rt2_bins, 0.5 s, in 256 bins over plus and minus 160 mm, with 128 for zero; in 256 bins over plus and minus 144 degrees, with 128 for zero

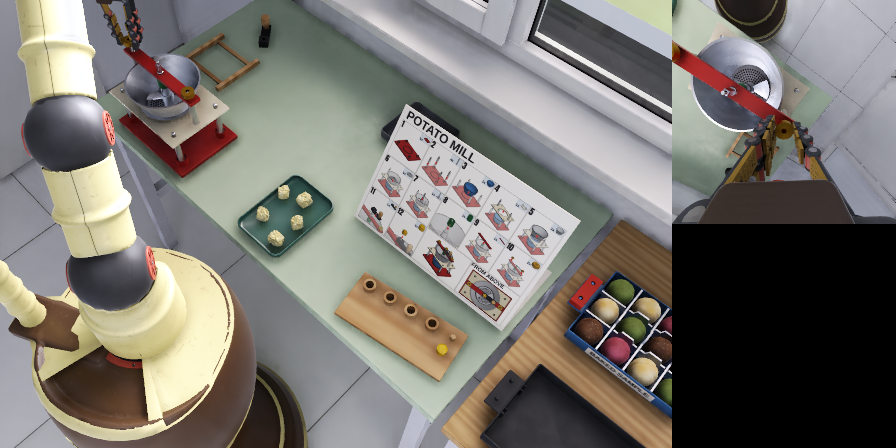R 630 353 247, 0 0 -100, -21 98 0, 27. Base. Camera -286 -475 1254, 50 18 -85, 33 -94 0

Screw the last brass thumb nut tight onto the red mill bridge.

0 127 128 123 128 128 127 222 128 128 128
